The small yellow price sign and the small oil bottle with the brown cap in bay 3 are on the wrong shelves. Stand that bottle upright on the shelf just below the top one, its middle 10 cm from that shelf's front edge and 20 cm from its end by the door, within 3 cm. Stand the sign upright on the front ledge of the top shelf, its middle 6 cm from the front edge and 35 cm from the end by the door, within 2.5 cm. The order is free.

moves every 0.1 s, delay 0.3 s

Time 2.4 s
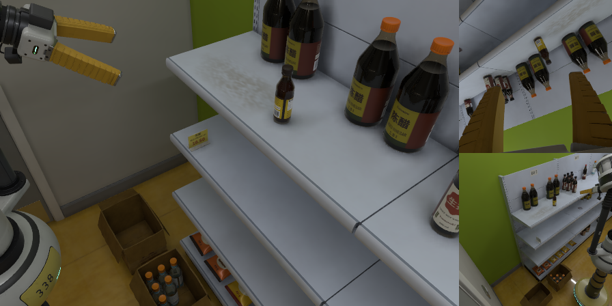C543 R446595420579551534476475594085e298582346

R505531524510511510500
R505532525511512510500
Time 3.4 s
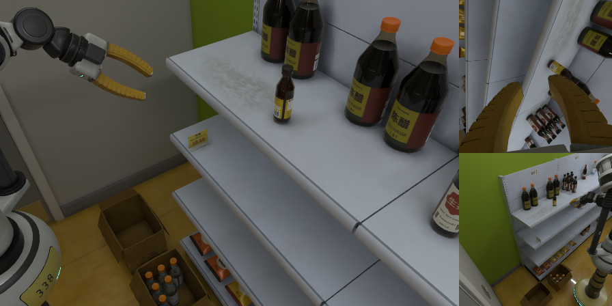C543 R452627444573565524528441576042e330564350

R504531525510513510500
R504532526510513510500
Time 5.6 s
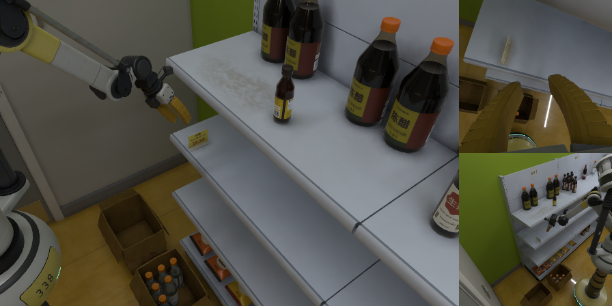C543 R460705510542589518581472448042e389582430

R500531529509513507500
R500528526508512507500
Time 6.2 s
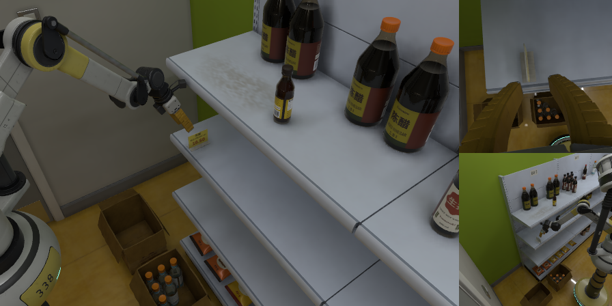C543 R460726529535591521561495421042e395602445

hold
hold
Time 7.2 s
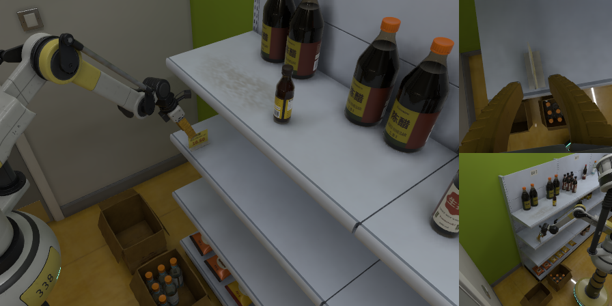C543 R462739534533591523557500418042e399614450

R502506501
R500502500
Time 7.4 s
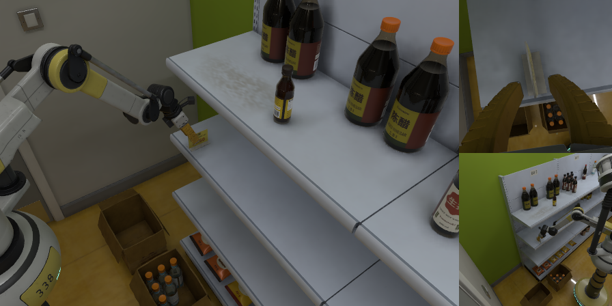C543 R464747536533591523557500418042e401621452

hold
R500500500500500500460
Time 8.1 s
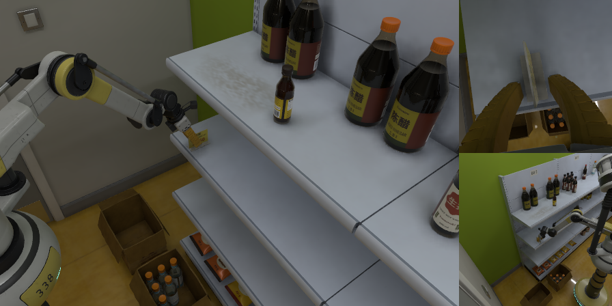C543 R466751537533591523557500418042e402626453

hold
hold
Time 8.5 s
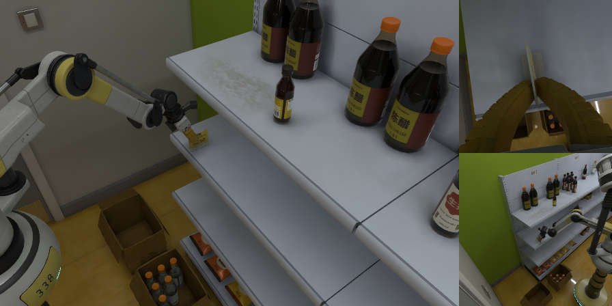C543 R466751537533591523557500418001e402626453

R497491498
R496489497
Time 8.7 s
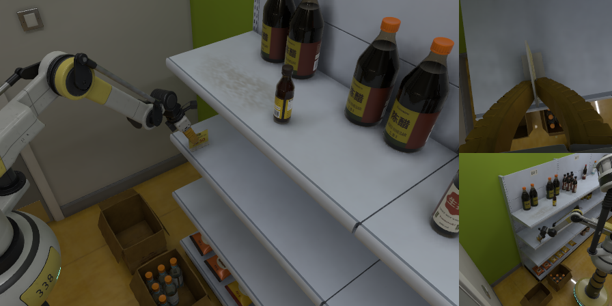C543 R466751537533591523557500418000e402626453

R496489497
R497493498
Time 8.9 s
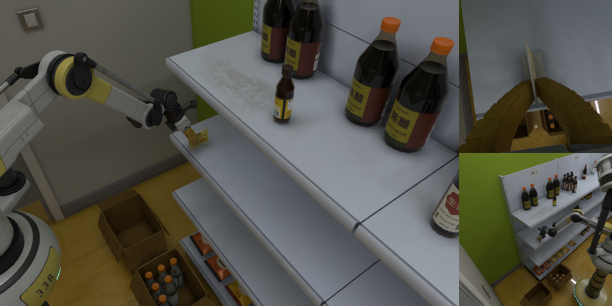C543 R465750537533591523557500418000e402625453

hold
hold
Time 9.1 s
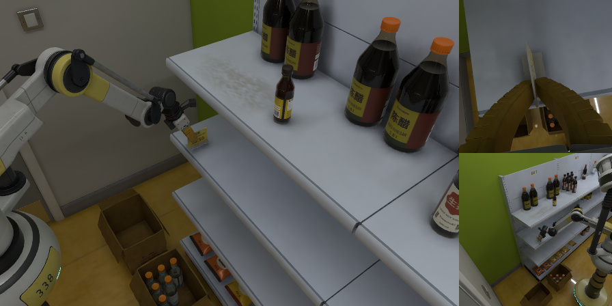C543 R465748536533591523557500418000e401622452

hold
R500495497
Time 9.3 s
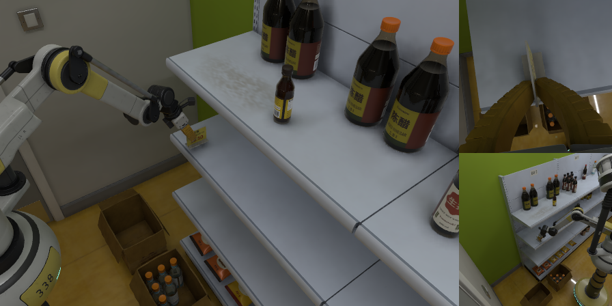C543 R464746535533591523557500418000e401620452

R498488492
R496478485
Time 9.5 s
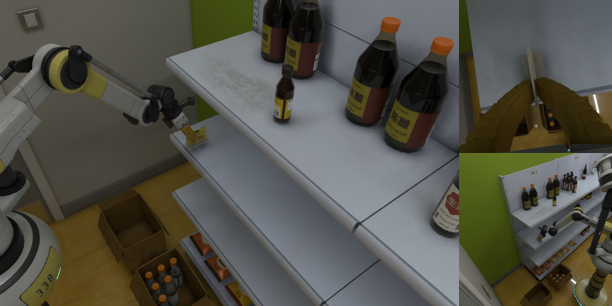C543 R464746535533591523557500418000e401620452

R494468478
R493461473
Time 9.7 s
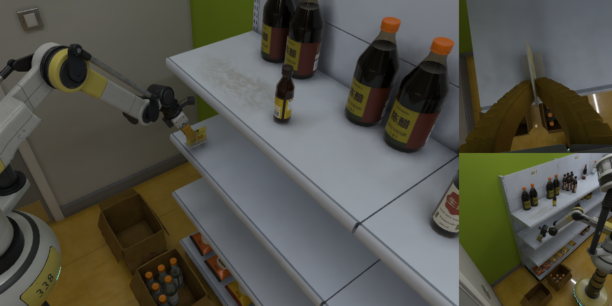C543 R464744535533591523557500418000e400619452

R493457471
R493456470
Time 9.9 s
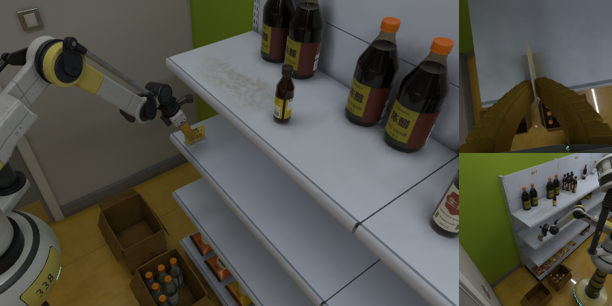C543 R463739531533591523557500418000e400614450

R493456470500500500500
R493455470
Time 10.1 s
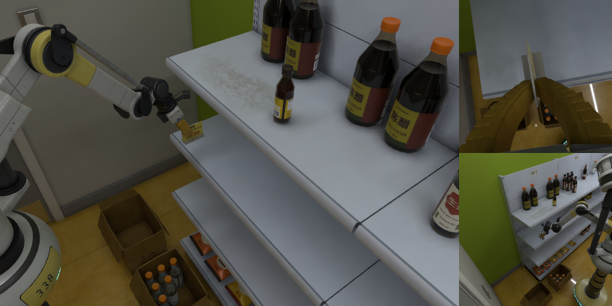C543 R461730525533591523557500418000e398605445

R493455471
R494455472
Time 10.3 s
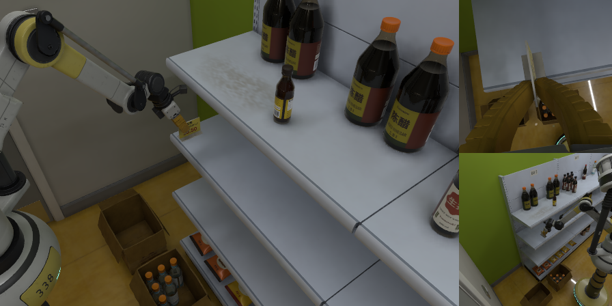C543 R460720518533591523557500418000e396595440

R496455472
R499453473
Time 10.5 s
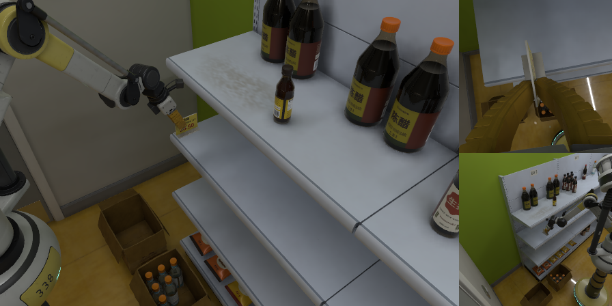C543 R458711512533591524557500418000e393586433

R502453476
R505452478
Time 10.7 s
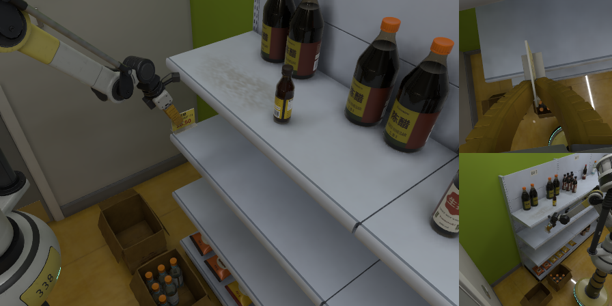C543 R457701506533591523557500418000e389579425

R508451480
R512452482
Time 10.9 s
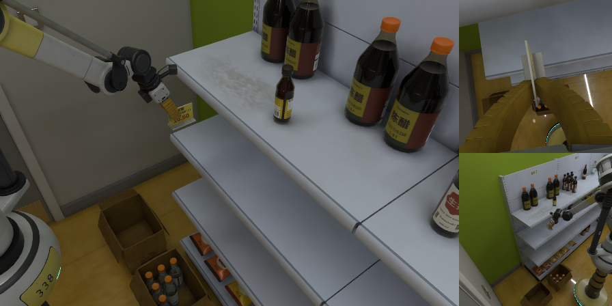C543 R456691500533591523557500418000e385572417

R518453485
R527456488
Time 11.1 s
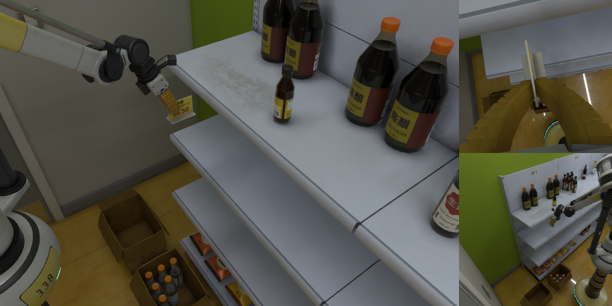C543 R458680495533592523557500418000e381567410

R534463492500501499500
R543476499
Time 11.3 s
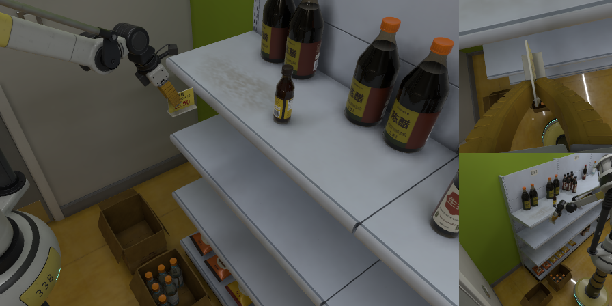C543 R460670491533592523557500418000e377564403

R551487505500500499500
R555497509
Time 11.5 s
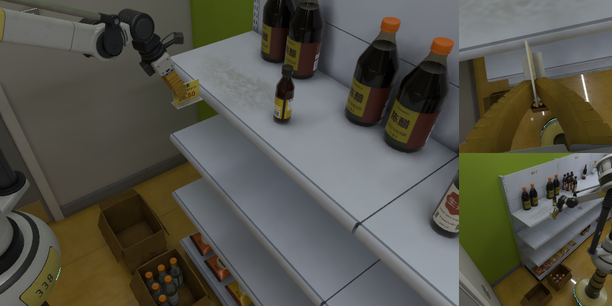C543 R466661488533592523557500418000e376562399

R553502510
R546506510
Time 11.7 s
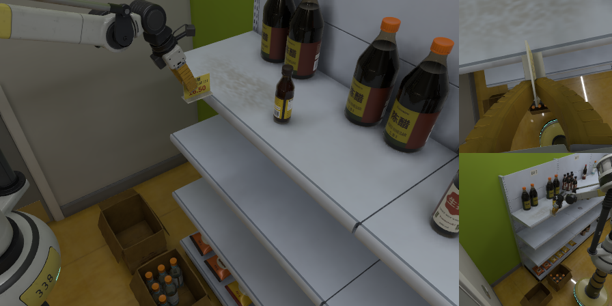C543 R475656489533592523557500418000e378563400

R536510508
R524513506
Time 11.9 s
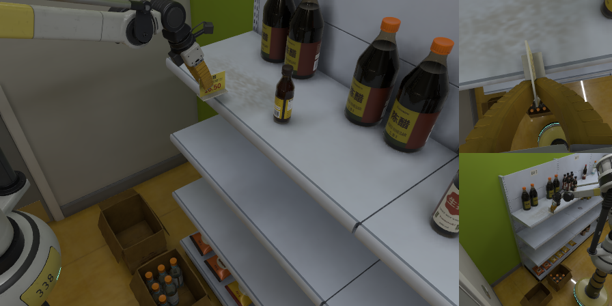C543 R487656491532592522557500418000e385566404

R513514504
R505512502
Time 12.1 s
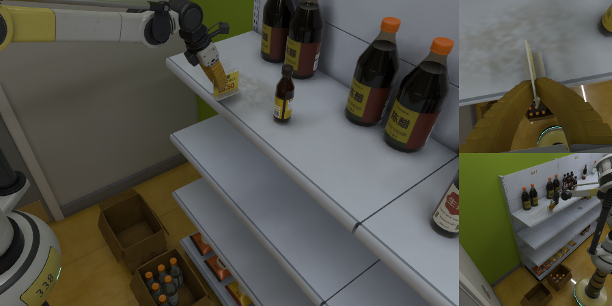C543 R496657492533592523557500418000e392570408

R501508500
R500504500
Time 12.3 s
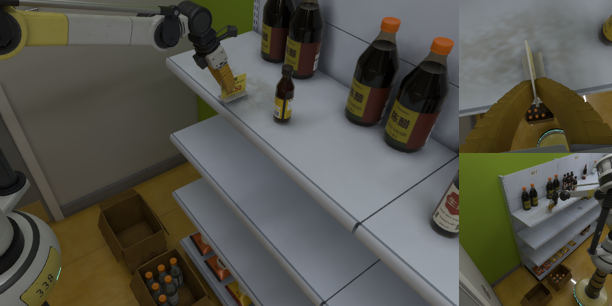C543 R501660494533592523557500418000e396574410

hold
hold
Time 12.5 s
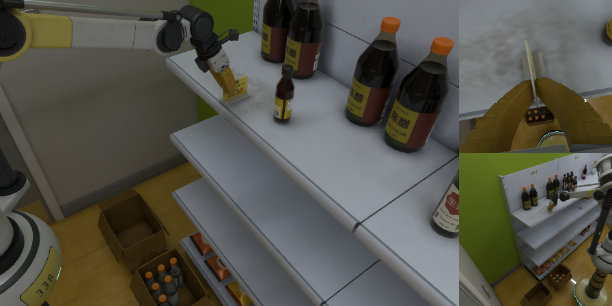C543 R501663494533591523557500418000e397575411

R500500500500500500536
hold
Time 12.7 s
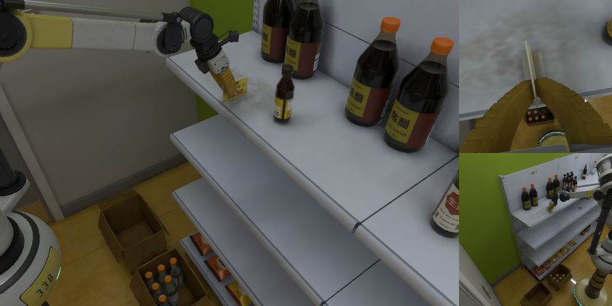C543 R501663494533591523557500418000e398575411

hold
hold
hold
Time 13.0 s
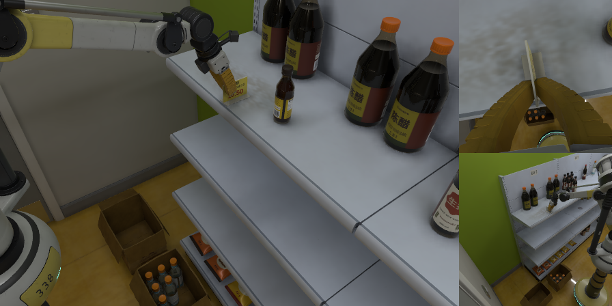C543 R501663494533591523557500418000e398575411

hold
hold
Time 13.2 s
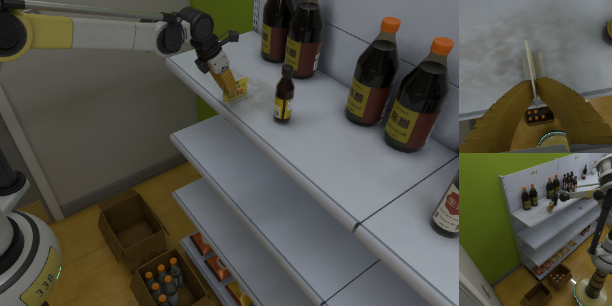C543 R501663494533591523557500418013e398575411

hold
R498495499
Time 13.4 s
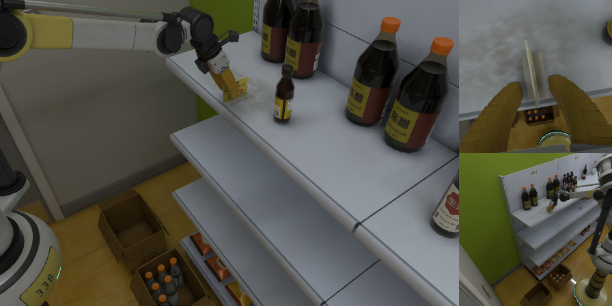C543 R501663494533591523557500418042e398575411

R496489497
R493478493
R492470489501500499540
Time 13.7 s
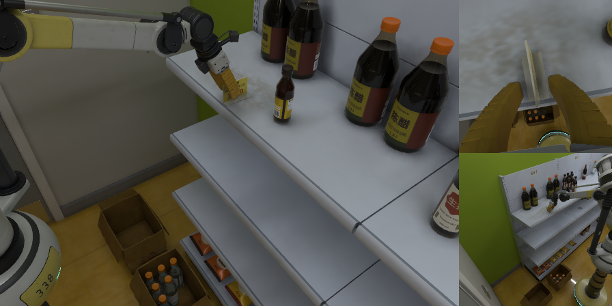C543 R501663494533591523557500418042e398575411

R496470484502501498540
R503474479503502497540
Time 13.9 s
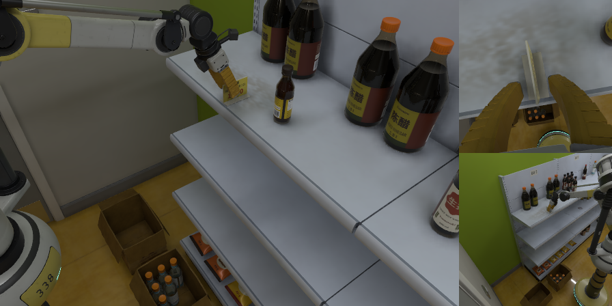C543 R501661493533591523557500418042e396574411

R515481472504504495540
R524488465505505492526
